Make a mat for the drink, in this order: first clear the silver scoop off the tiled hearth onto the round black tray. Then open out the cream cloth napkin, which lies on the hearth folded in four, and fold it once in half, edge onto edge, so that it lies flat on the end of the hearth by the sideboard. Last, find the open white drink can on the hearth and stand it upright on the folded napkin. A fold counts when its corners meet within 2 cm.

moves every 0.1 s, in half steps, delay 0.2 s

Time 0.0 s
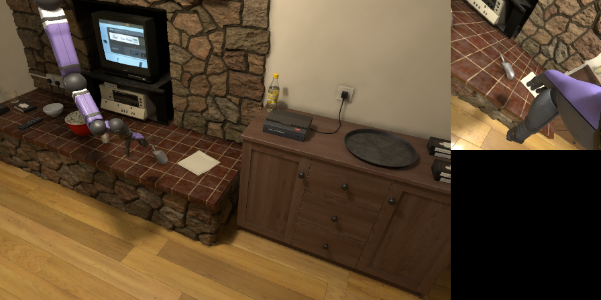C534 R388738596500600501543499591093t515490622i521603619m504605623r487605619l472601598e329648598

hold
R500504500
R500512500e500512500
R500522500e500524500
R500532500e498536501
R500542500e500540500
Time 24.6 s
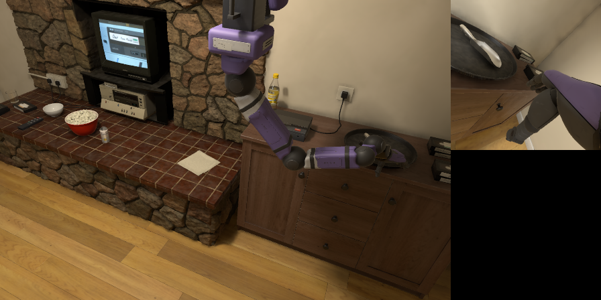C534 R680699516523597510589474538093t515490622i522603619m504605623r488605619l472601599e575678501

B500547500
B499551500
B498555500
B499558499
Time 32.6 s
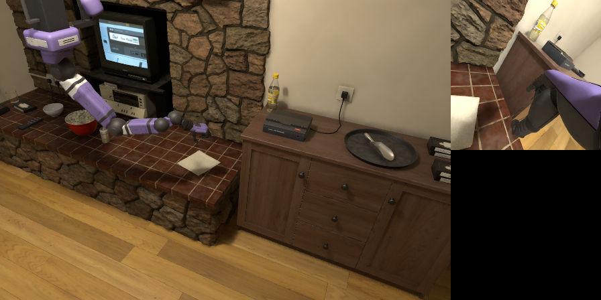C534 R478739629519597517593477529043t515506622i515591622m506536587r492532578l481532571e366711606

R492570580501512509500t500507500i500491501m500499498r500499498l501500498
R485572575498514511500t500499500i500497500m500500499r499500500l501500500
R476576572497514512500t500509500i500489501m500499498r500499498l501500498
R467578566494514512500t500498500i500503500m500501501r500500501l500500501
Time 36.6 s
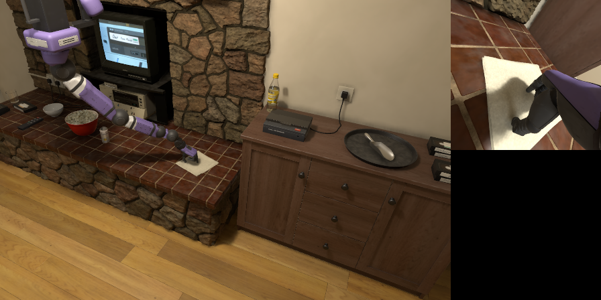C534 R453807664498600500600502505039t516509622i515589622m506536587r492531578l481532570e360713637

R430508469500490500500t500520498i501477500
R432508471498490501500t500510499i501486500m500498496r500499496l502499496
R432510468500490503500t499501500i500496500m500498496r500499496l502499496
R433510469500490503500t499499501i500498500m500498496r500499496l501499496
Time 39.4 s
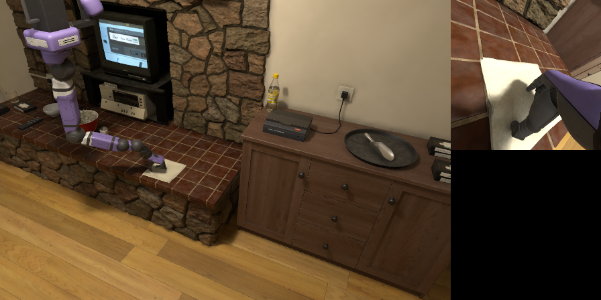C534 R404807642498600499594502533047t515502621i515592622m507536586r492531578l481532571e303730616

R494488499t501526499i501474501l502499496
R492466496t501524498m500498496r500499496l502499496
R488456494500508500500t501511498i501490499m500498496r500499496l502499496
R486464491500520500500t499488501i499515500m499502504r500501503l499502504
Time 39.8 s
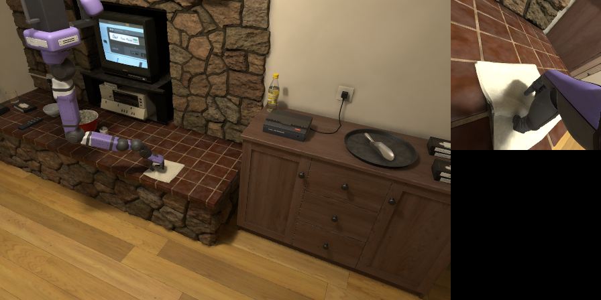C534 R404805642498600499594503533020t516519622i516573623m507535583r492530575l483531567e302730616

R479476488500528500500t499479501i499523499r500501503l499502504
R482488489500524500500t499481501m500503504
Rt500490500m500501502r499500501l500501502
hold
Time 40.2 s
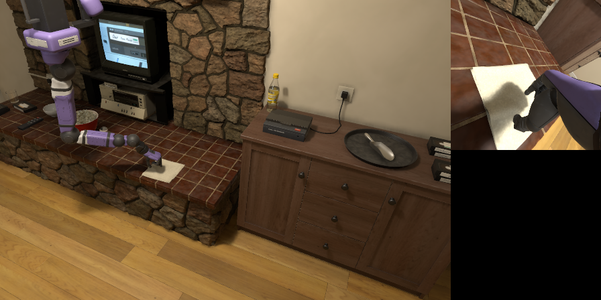C534 R401798640498600500598502519034t515511622i515584623m506536586r492531577l482532569e297730614

R503498500
hold
hold
R491496494500514500500t500503500i500497500
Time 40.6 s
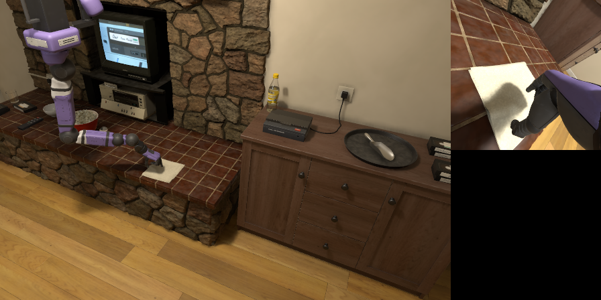C534 R400798639498600500599502516043t515505622i515590622m506536587r491531578l482532570e295730613

R481492487500526500500t500511500i500488501
R473492483500532500500i500489501
R475492483500532500500t500509500i500490500
R477492485500534500500t500505500i500495500
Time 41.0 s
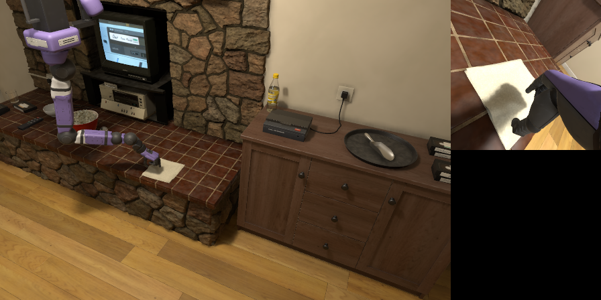C534 R398797638498600500600502505035t515511622i515583623m506536587r491531578l481532570e294729612

R477490485500534500500i500496500
R475490483500532500500t500504500
R475492483498532501500t500499500i500493500m500500499l501500500
R477492485498532501500i499500500m500500501l501500501
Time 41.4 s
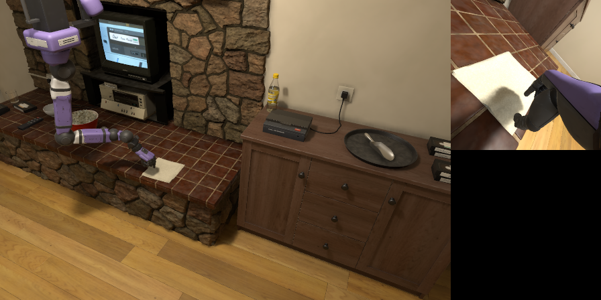C534 R393795634498600501598502481024t515518622i515576623m506536587r491531578l481532570e293729607

R481492487500528500500t500501500i500497500m500500501
R489494491500518500500i500503500m500500501
Ri500502500
hold
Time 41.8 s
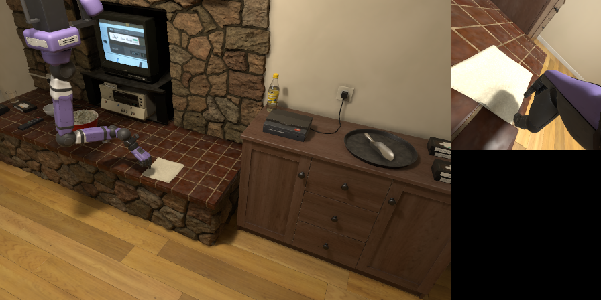C534 R388793631499600502592502461022t515518622i515573623m506536587r491531578l482532570e295729605

hold
R496528498498502501500
R493550497
R493552497
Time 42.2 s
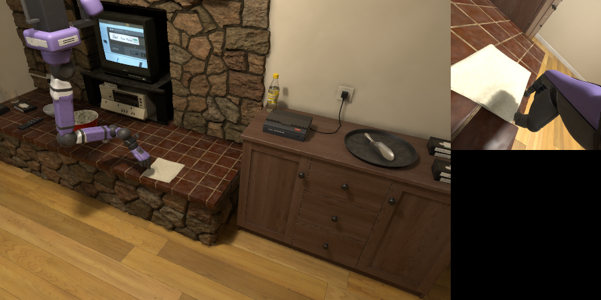C534 R388793631498600501591502459021t515520622i515575623m506536587r491531578l482532570e296729605

R496540498
R499534498
R502528499
R502518499
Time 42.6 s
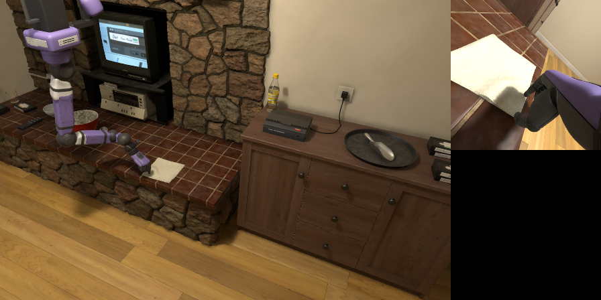C534 R387803630498600501591502459021t515520622i515575623m506536587r491531578l482532570e296729605

hold
hold
hold
Rt500505500i500494500
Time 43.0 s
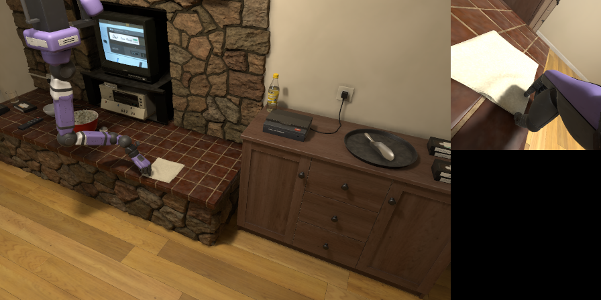C534 R387806630498600501591502459021t515520622i515574623m506536587r491531578l482532570e296729606

hold
Ri500493500
Rt500504500i501492499
Rt500504500i501493499
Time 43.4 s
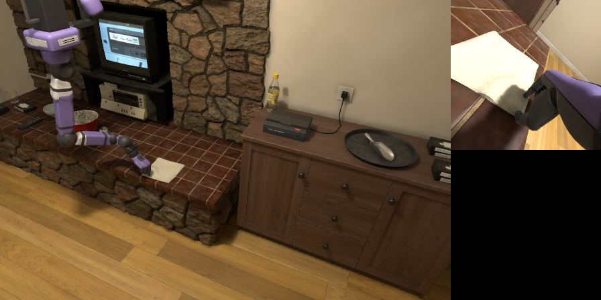C534 R387806630498600501591502459015t515523622i515570623m506536587r491531578l482532570e296729606

Rt500504500
Rt500505500i500499500
Rt500505500i500501500
Rt500505500
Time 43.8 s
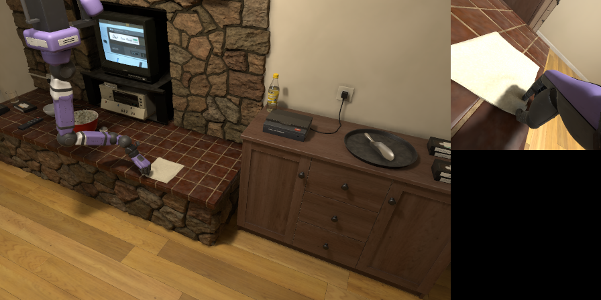C534 R387806630498600501591502459008t516527622i516563622m506536587r491531578l482532570e296729606

Rt499505500i500499500
Rt499505500i499501500
Rt499505500
Rt500505500i500499500
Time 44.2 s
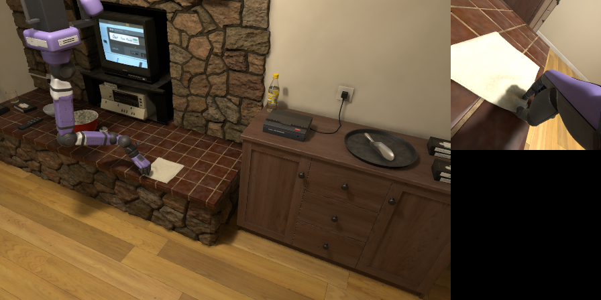C534 R387806630498600501591502459002t515533622i516564622m506536587r491531578l482532570e296729606

Rt500505500i500497500
Rt500505500
Rt500505499i501496499
Rt500505499i501495499
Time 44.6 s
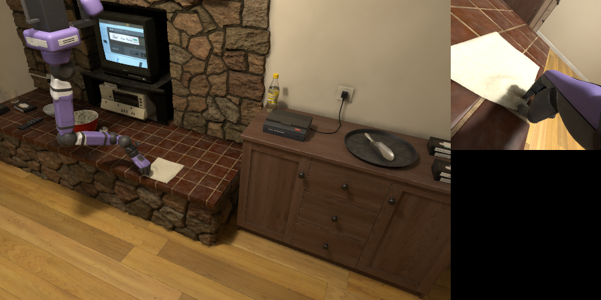C534 R387806630498600501591502459000t515538622i516563622m506536587r491531578l482532570e296729606

Rt500505499
Ri499503501
Rt500505500
Rt500506499i499500500
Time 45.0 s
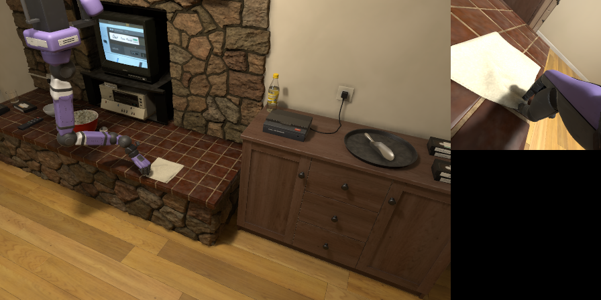C534 R387806630498600501591502459000t515540623i516559622m506537587r491531578l482532570e296729606

Ri501496499
Rt500507499m500499499
Ri501496499
Ri499504501
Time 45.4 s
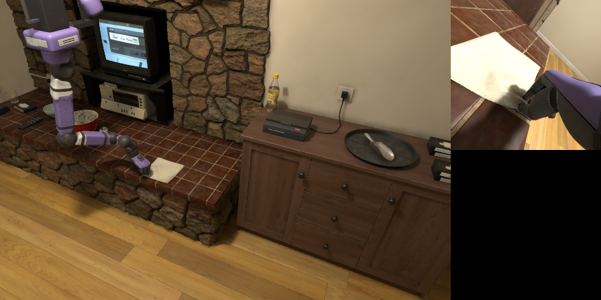C534 R387806630498600501591502459000t516541623i516560622m506538588r491531578l482532570e296729606

Ri499505501
Ri499504501
Ri500497499
hold
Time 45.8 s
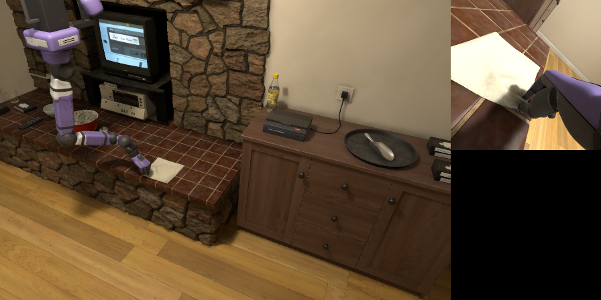C534 R387806630498600501591502459000t516542624i516563622m506538588r491531578l482532570e296729606

Rt499506498
Ri499503501
Rt499503498i499505501
Ri499504501
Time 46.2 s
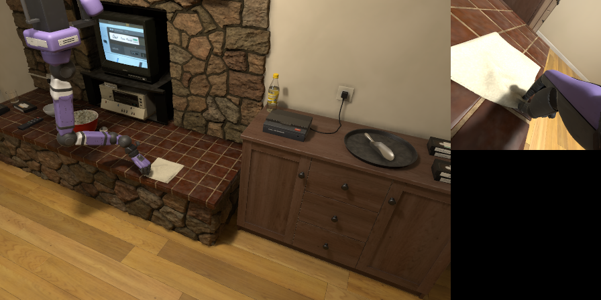C534 R387806630498600501591502459000t516542624i516560622m506538588r491531578l482532570e296729606

Ri500499500
Rt499502499i501496499
Rt499501499i501495499
hold
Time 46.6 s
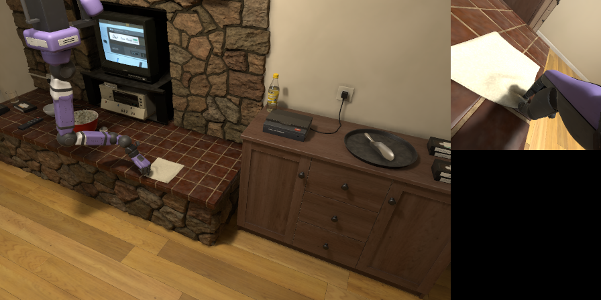C534 R387806630498600501591502459000t516542623i516564622m506538587r491531578l482532570e296729606

Rt499501499i499503500
hold
Rt499500500
Ri499503501
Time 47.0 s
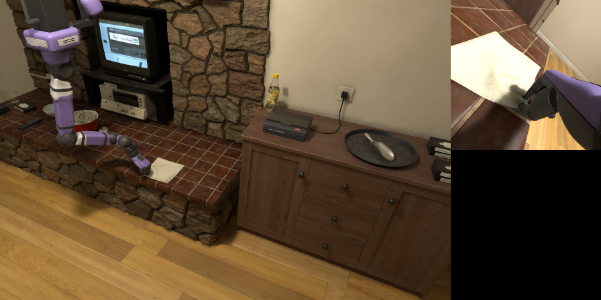C534 R387806630498600501591502459000t516541622i516562622m506537587r491531578l482532570e296729606

Ri499505501
Rt501516493i502491498m500498498r500500498l501500499
Rt504533481i505471489m500498496r501499496l501499496
Rt506542470i508458479l502499496
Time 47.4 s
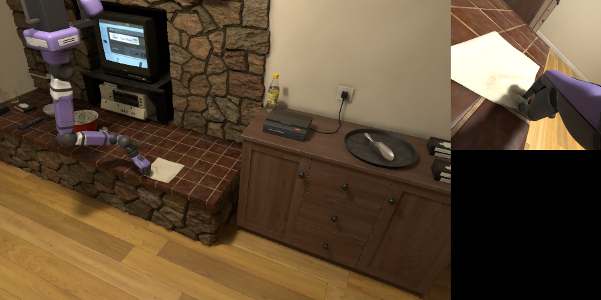C534 R387806630498600501591502459000t516541623i515566623m506537587r491531578l482532570e296729606

Rt506538472i507463480m501498496r500499496l502499496
Ri506463481m501498496r500499496l502500496
Rt505537473i507463481m501498496r500499496l501499496
Rm500498496r500499496l501499496
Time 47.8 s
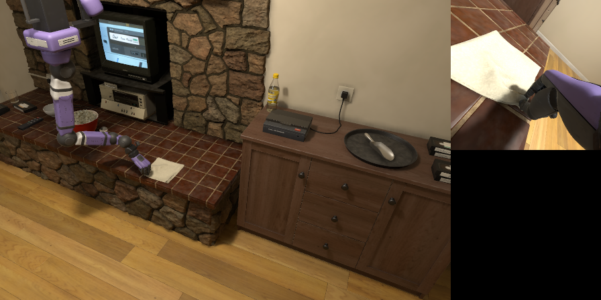C534 R387806630498600501591502459000t517546620i516561622m506537585r492530575l483531566e296729606

Rm500498496r500499496l501499496
Rr500499496
Rm501498496r500499496l500500498
Rr500499496l500501498
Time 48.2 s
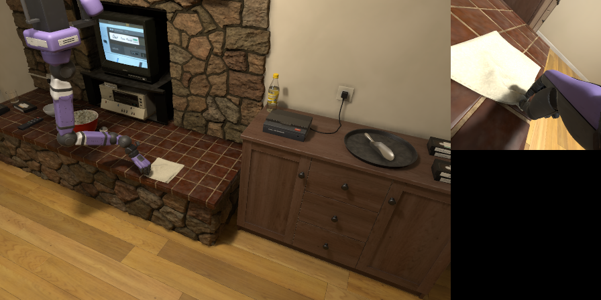C534 R387806630498600501591502459000t517547620i516561622m506537583r492529570l484530560e296729606

Rm501498496r500500496
Rl500501499
R501490502r500500497
R504470505r500500497
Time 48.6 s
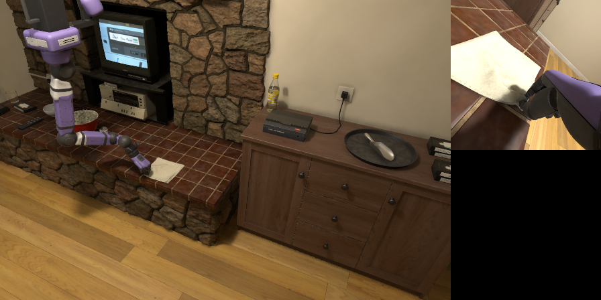C534 R387806630498600501591502459000t517547620i516561622m506537583r492528566l483531558e296729606

R506456508
R509454509r500501498l501500500
R505464506
R502480503
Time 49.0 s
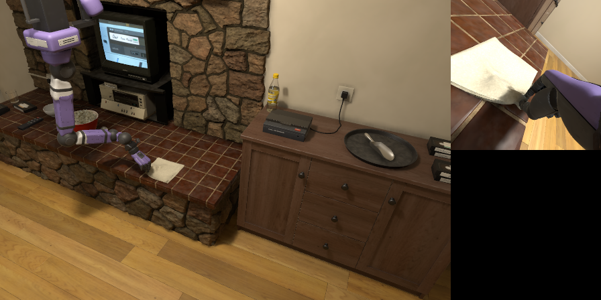C534 R388800631498600501591502459000t517547620i516561622m506537583r492528565l483531557e296729606

hold
hold
hold
hold
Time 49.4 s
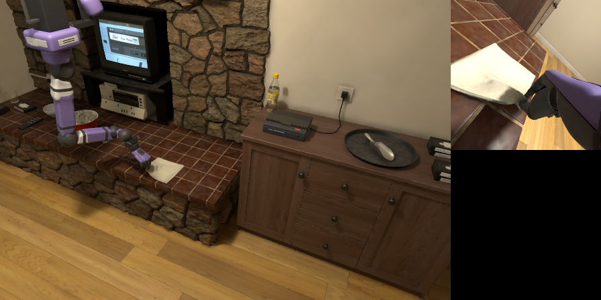C534 R388796632498600501591502459000t517547620i516561622m506537583r492529564l483531556e297729606

hold
hold
hold
hold
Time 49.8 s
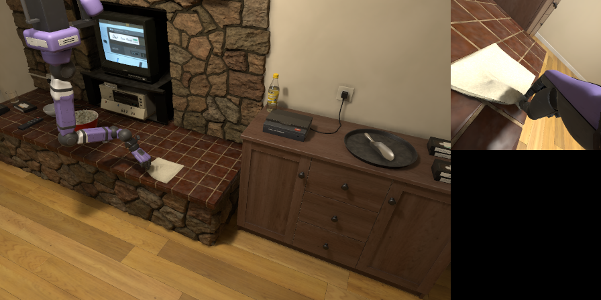C534 R388796632498600501591502459000t517547620i516561622m506537583r492529564l483531556e297729606

hold
hold
hold
hold
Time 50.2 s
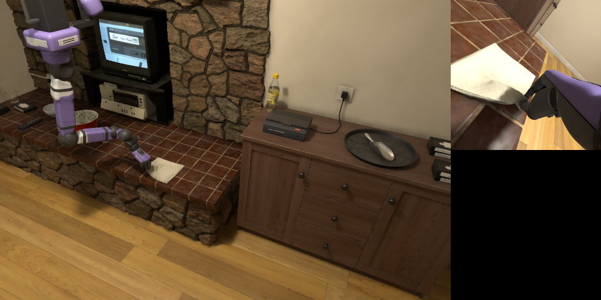C534 R388796632498600501591502459000t517547620i516561622m506537583r492529564l483531556e297729606

R498522497
R494542492500502500500
R490550490
R493542493
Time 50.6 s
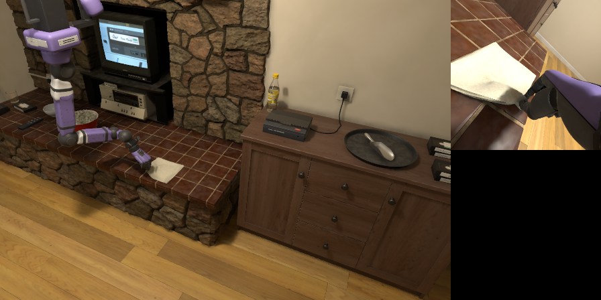C534 R388799631498600501591502459000t517547620i516561622m506537583r492529564l483531556e297729606

R498526497
R499510498m500498496
hold
hold
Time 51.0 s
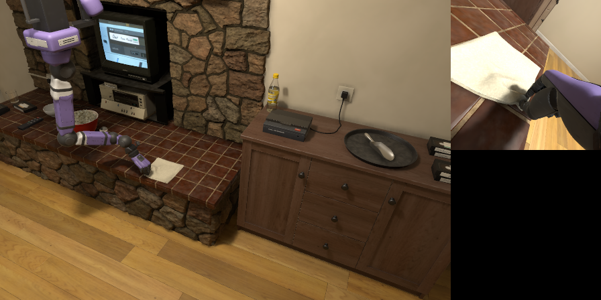C534 R387806630498600501591502458000t517547620i516561622m506537583r492529564l483531556e296729606

R502498499t505532477i507466484m501499497r499500500l500500502
R503496498t501512491i503482494m500499500r499500503l501499504
R503496498t498486500i500503500m500500501r499502510l500500507
R504496499499500498500t498476502i499511501m500500502r500501508l499501509
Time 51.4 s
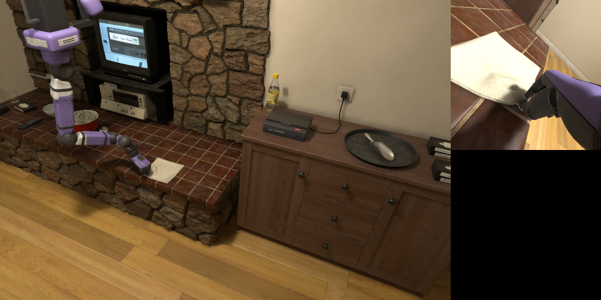C534 R387806630498600501591502458000t517547620i516561622m506537582r492529565l483531557e296729606

R503496500t498475502i499514502l499501507
R503496500t499483501i499511501m500500502r500501503
Rt500495500i500503500r500501503l500501502
Rm500500501l500501502
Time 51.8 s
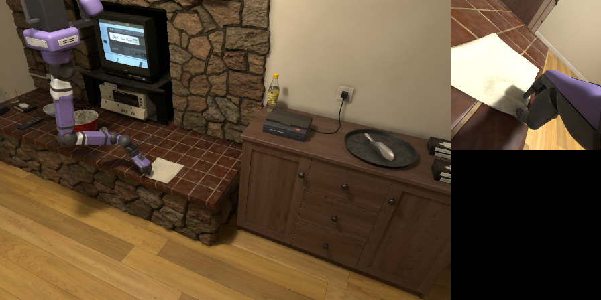C534 R388805630499600500591501458015t515524622i515571623m506537584r492530574l482531566e296729606

Rm500500502r499501503l500501502
Rl500501504
hold
Rl500500502
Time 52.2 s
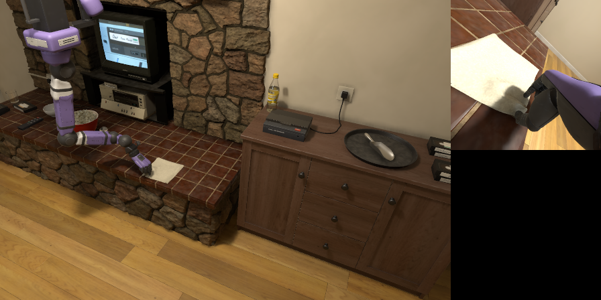C534 R388805630499600500591501458017t515522622i515572623m506537586r491531577l482532568e296729606

Rl500500501
hold
Rt500504500i500499500
R494500502i500498500
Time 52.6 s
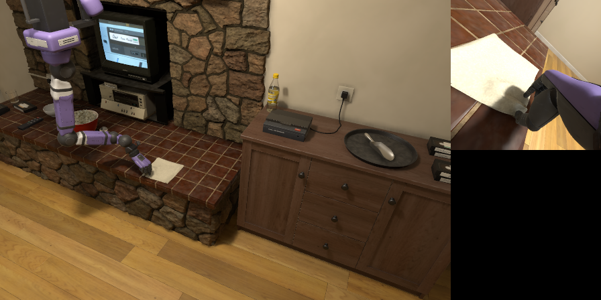C534 R388805630499600500591501458017t515523622i515572623m506536587r491532579l482532570e296729606

R491500504t500504500
R492500503t500504500
Ri500498500
R500500500t499503500
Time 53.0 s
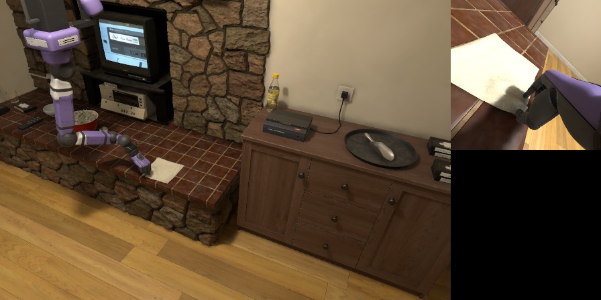C534 R387805630499600500591501458012t516526622i516570623m506536587r491532579l482532570e296729606

Rt499503500
Rt500503500i500498500
Rt500503500i500498500
Rt500503500i500498500
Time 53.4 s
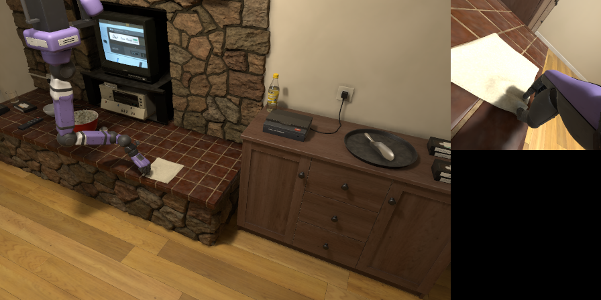C534 R387805630499600500591501458008t515530622i516568623m506536587r491532579l482532570e296729605

Rt500503501i500497500
Rt500503501i500497500
Rt500504500i500497499
Rt500505500i500496500
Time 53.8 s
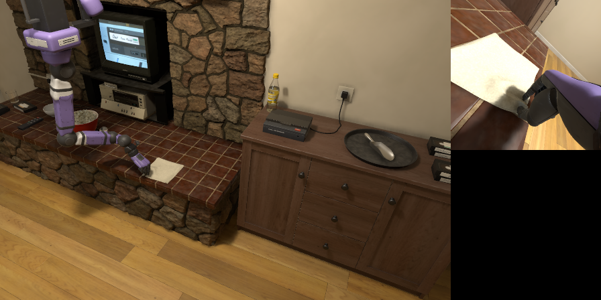C534 R387805630499600500591501458003t515533622i516566623m506536587r491532579l482532570e296729605

Rt500505500
Rt500504500i500501501
Rt500505500i500499500
Rt500505499i501496499
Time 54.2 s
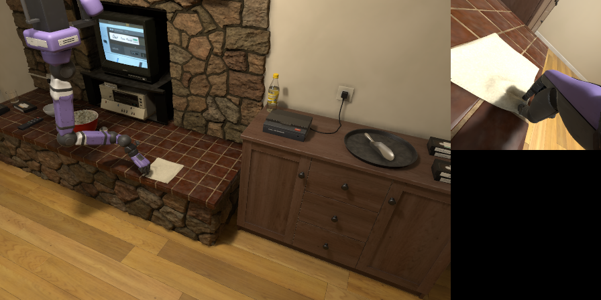C534 R387805630499600500591501458000t515538622i516562622m506537587r491532579l482532570e296729605

Rt500505499
Rt499506499
Ri499504501
Ri499505501
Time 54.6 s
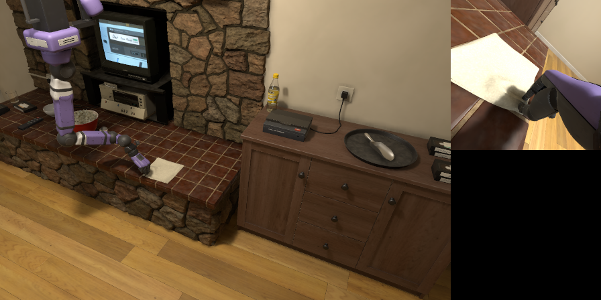C534 R387805630499600500591501458000t516541623i517559621m506537587r491532579l482532570e296729605

Rt499506499
Rt499507499i500497500
hold
Ri500495499
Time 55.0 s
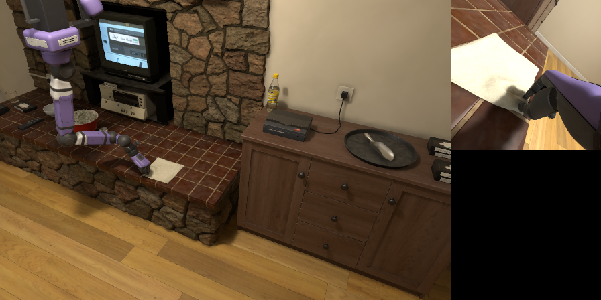C534 R387805630499600500591501458000t516541623i516564622m506538587r491532579l482532570e296729605

Ri501495499
hold
hold
Ri500497499
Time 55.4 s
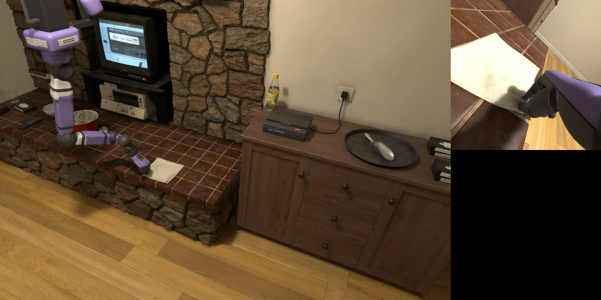C534 R387805630499600500591501458000t516541624i516559622m506538588r491532579l482532570e296729605

Ri500496499
Ri500497499
Ri500499500
Ri500498500
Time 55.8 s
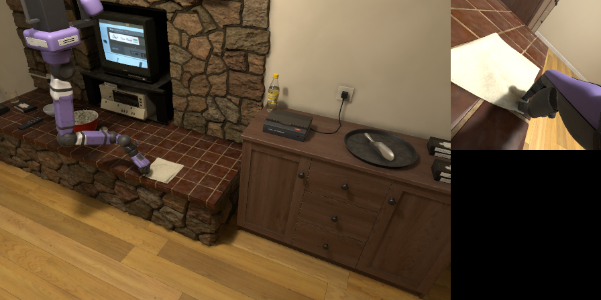C534 R387805630499600500591501458000t516541624i516558621m506538588r491532579l482532570e296729605

Ri500499500
Ri500496499
Ri501495499
hold
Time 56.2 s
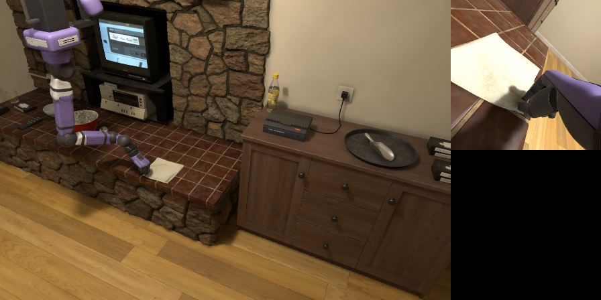C534 R387805630499600500591501458000t516541624i516558621m506538588r491532579l482532570e296729605

hold
Ri501496499
R500498500t500513495i501494498
R502480503t503530485i504477491m500498497r501499496l501500498
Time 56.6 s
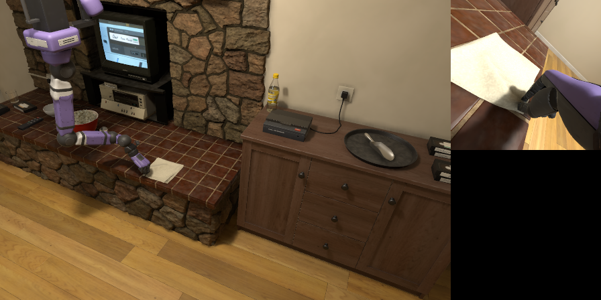C534 R387805630499600500591501458000t516541625i517556621m506538588r491532579l482532570e296729605

R505462506t506543472i507463479m500498496l501499496
R507452510t507547465i509458473l502499496
R507456507m501498496r500499496l502499496
R505472504m501498496r500499496l501500496
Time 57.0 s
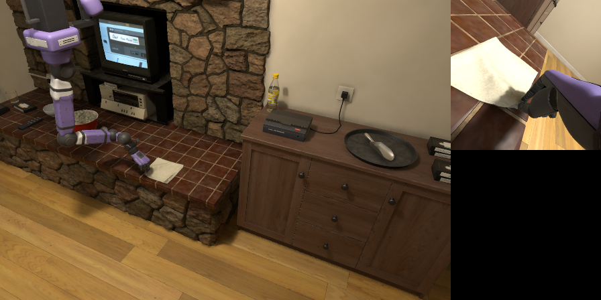C534 R387800631499600500591501458000t516542624i517556621m506538586r492531576l482532567e296729605

R501490502501500502500m501498496r500499496l501499496
Rm500498496r500499496l501499496
Rm500498496r500499496l501499496
Rm500498496r500499496
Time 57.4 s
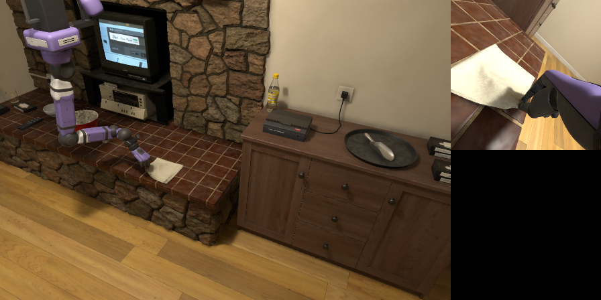C534 R388795632498600501591502458000t516542624i517556621m506538584r492530572l484531562e298729606

R499508498m500498496r500499496l500500498
R496526495m500499496r500499496
R494544492m500499496r500500496l500501499
R491548491m501499496l500501499
